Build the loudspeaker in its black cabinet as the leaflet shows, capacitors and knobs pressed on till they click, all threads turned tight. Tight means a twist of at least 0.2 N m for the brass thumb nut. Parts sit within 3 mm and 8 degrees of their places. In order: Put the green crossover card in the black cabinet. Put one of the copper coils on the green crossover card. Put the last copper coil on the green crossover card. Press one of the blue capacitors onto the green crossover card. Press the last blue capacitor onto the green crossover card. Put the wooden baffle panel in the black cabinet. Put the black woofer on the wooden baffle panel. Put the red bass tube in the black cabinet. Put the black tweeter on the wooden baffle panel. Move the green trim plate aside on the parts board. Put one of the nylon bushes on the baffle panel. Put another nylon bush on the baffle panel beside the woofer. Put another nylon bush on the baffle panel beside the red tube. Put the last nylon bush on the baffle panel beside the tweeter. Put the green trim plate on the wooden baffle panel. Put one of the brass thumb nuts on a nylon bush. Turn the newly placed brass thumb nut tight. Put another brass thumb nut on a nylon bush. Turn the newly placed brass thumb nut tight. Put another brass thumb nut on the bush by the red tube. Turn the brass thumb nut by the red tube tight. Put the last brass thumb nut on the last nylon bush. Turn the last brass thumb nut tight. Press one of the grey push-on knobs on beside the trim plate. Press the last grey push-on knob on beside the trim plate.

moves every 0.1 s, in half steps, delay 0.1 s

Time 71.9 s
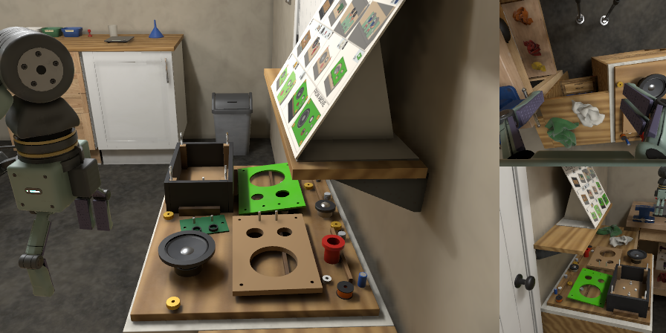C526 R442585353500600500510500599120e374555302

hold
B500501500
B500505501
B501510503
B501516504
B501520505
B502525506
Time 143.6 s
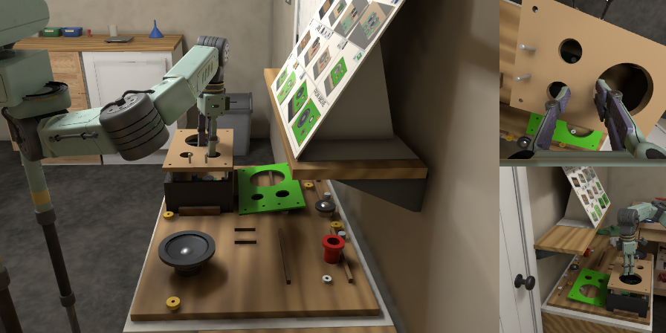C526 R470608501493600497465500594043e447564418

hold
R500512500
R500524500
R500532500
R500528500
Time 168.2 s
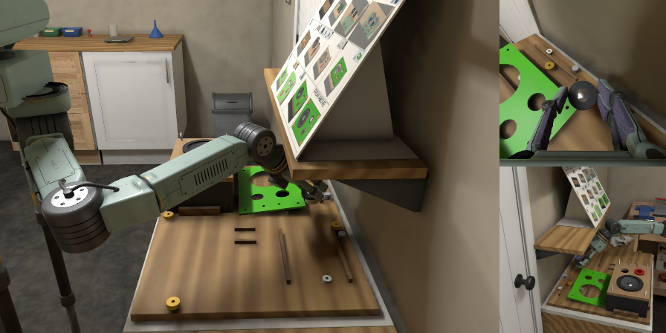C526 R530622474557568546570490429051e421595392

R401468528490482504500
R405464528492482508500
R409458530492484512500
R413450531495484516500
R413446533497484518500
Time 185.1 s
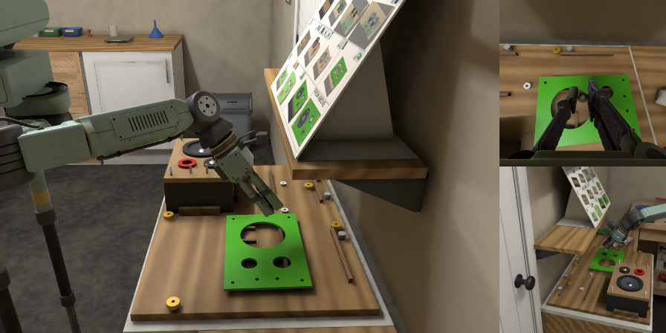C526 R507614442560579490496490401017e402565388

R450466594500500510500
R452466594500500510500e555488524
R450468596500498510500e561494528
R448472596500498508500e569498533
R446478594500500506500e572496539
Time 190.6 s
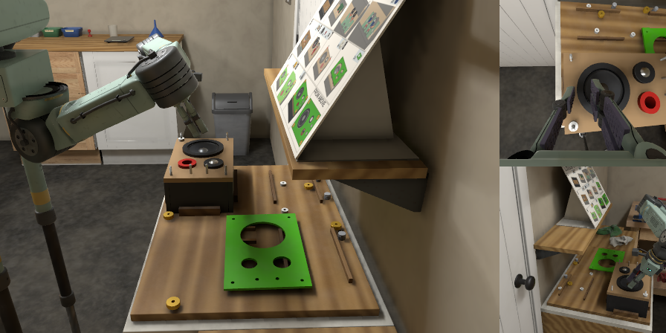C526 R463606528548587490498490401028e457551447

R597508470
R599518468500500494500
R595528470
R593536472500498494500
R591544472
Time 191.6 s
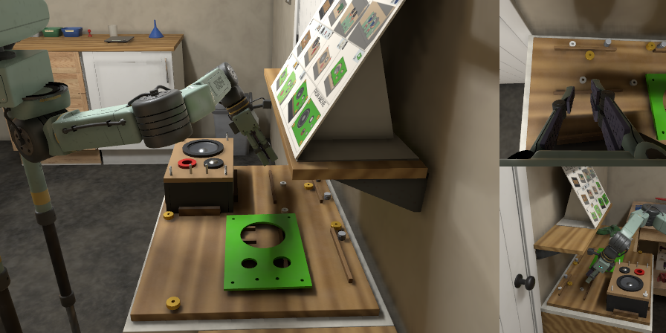C526 R514624513550586490498489401028e457569433

R538546495500500504500
R518528499
R506514500
R500506500
hold
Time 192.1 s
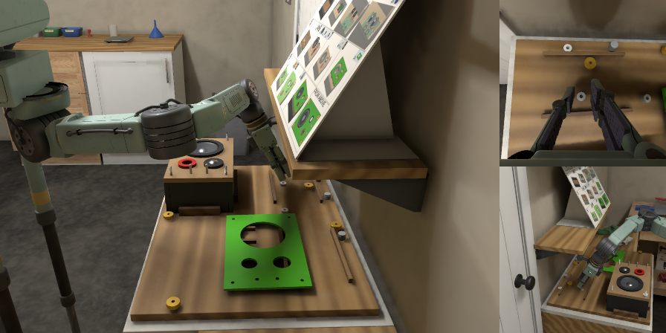C526 R522632511548587490499489401028e459572434

hold
hold
hold
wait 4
R502514502
R502526502
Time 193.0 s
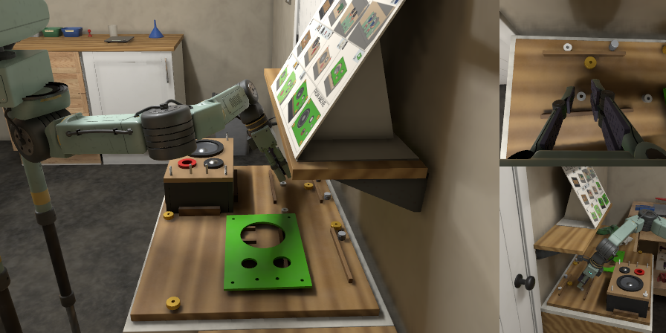C526 R522632512549587490499490401028e459573434

R502526502
R500518500
hold
hold
hold
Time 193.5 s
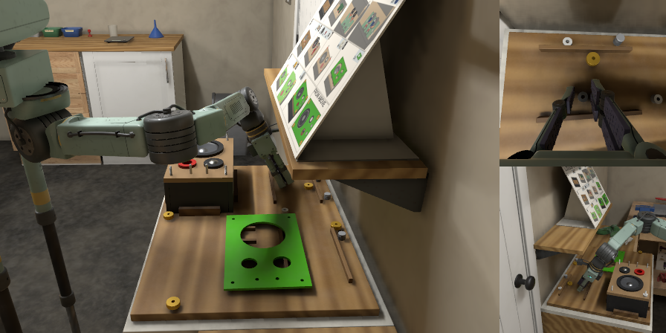C526 R522637512549587490499490401028e459575434

R500500500500500500472
hold
hold
hold
hold
hold
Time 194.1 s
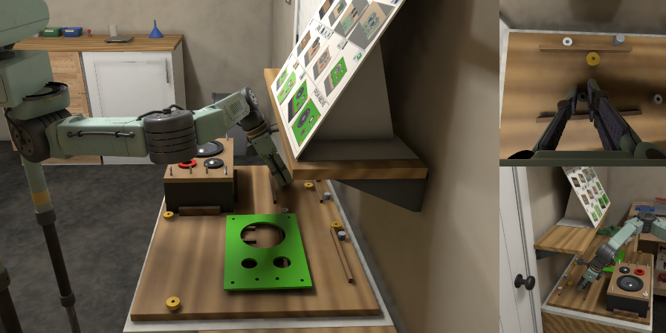C526 R522637512549587490499490401016e459575434

R496488500
R490468502500500498500
R474446507500500494500
R455432516500500490500
R441430522500500490500
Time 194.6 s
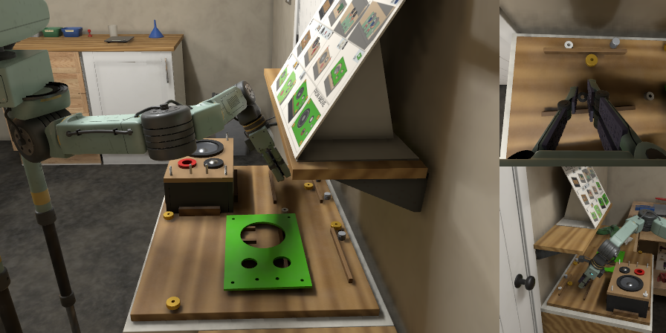C526 R519631512550586490499490401016e458572433

R433432529500500492500
R429438535
R426444541
R426448545498500504500
R426450549498500506500
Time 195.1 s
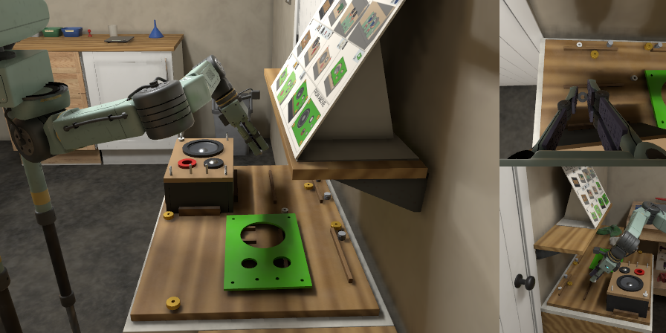C526 R502614520556583491498490401016e457561436

R426454551500500508500
R430460551500502510500
R442474542500502510500
R461496530500500508500
R481508517
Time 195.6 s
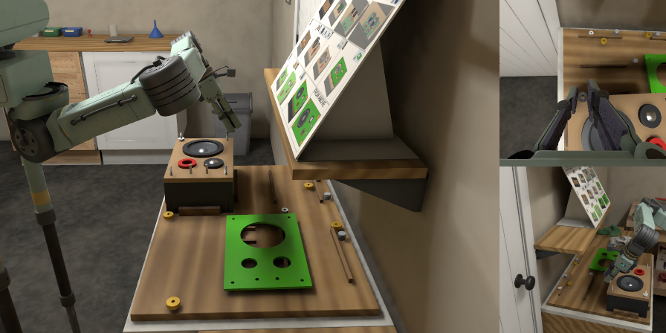C526 R483603533550586490498490401016e459554450

hold
hold
R500500500
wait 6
R500502500
R498506500
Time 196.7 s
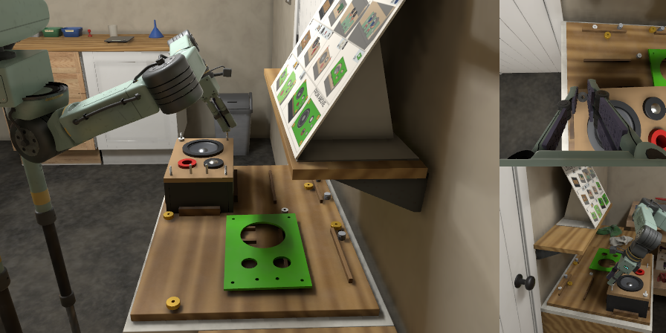C526 R481604535549587490499490401016e459554451

R498508500
R500506500
R500504500
R500504500
R500506500
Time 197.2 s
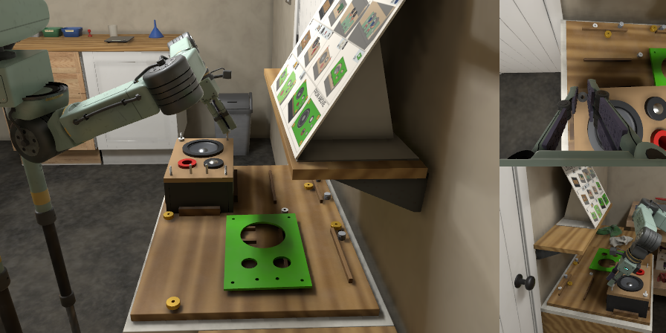C526 R481606535549587490499490401016e459554451

R500506500
hold
hold
hold
R500510500
R500518500e506514500
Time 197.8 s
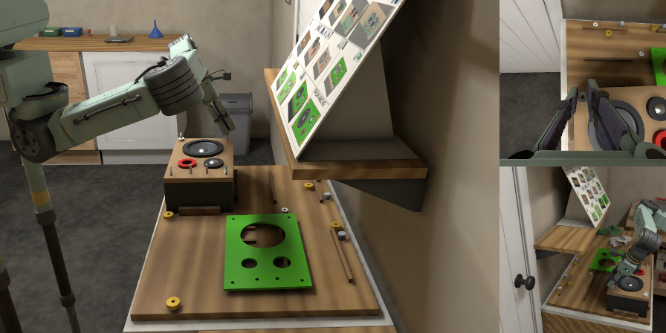C526 R481607535549587490499490401016e460555451

R500522500
R500522500
R500516500
R500508500500500500510
R500502500500500500509
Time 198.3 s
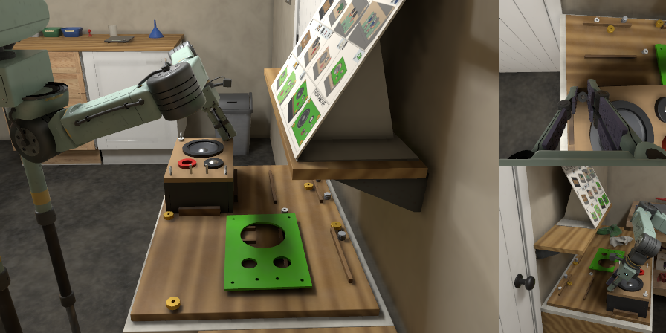C526 R481612535549587490499490401016e461558451

hold
hold
R500498498
R506484490502496500500
R513472477502488502500
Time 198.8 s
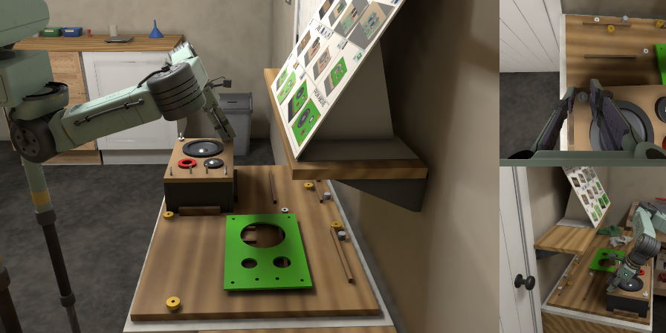C526 R481611534549587491499490401025e461558451

R526478455502478502500
R535496435500468502503
R541508424498464502500
R541512424498462500500
R541514426498464498500
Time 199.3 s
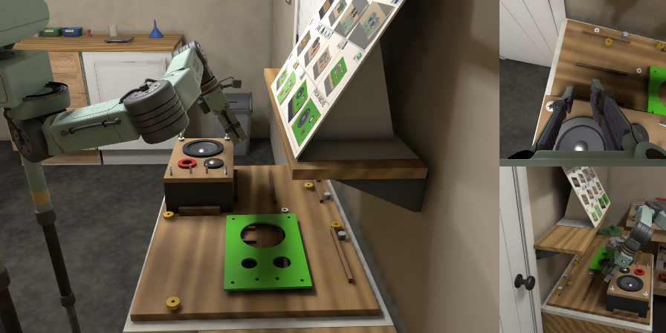C526 R489609520548588503523490403028e454562431

R541516424498464498500
R541516428498464498500
R543520426498462496500
R543524426500462494500
R545528426500464496500
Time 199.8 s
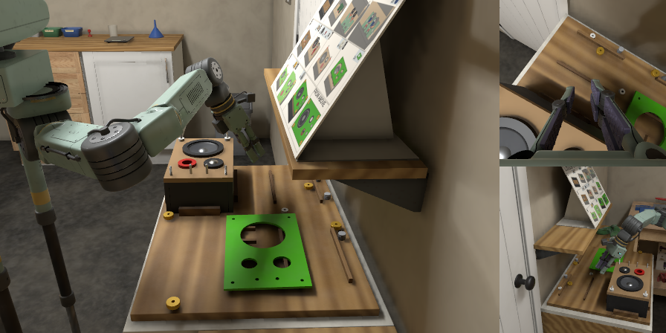C526 R500613501547587518554488417028e441574408

R547532428500464496500
R551538430502464496500
R555546430502464496500
R556550436502466498500e484562491
R548550448502472500500
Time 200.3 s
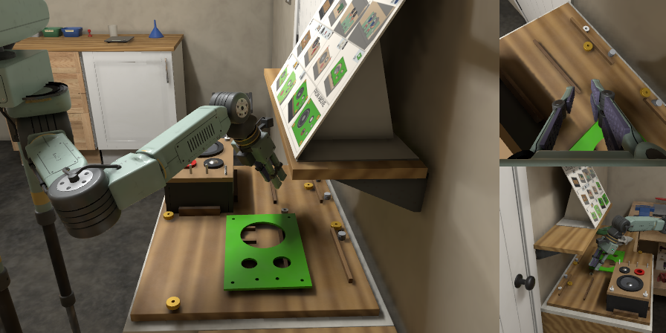C526 R513623482541585534578487439028e429590397

R533546465502480502500
R515530483
R506514496500498500500
R502504500
R500502500
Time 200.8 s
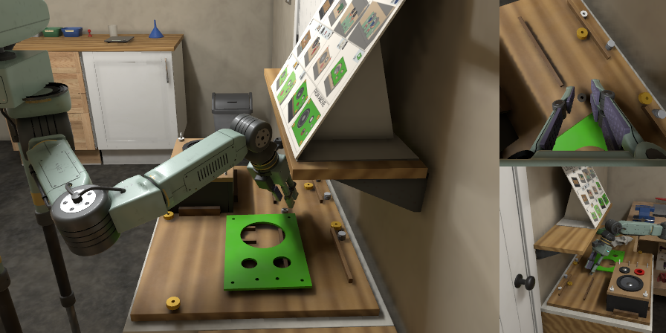C526 R520632475535585540585489449028e428599397

hold
hold
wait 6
R502514500498500504500
R502526502494500506500
R502528502
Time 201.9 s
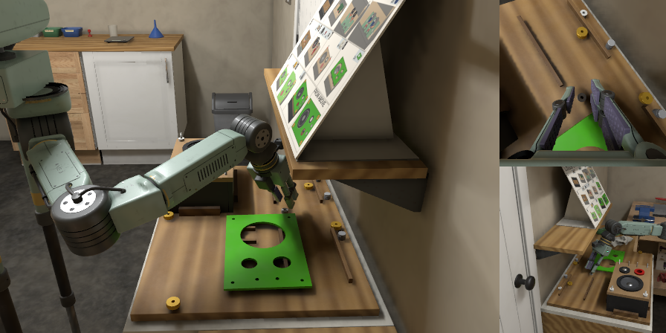C526 R520633475535585539585489448028e428599397

R500518500498500502500
R500508498
hold
R500502500500500500472
hold
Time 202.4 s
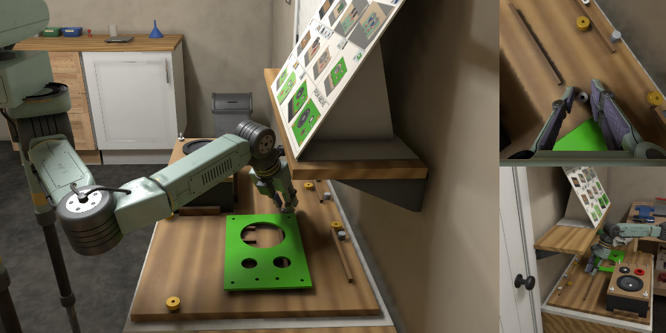C526 R520637475533587537585490449028e430600398

hold
hold
hold
hold
R498496500
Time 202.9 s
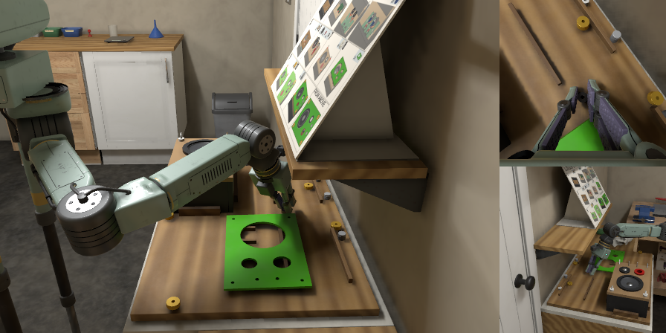C526 R520637475533587537585490449016e429600398

R492476500500498498500
R484450501500494496500
R464428501498484494500
R448418502496476496500
R436418501494474498500
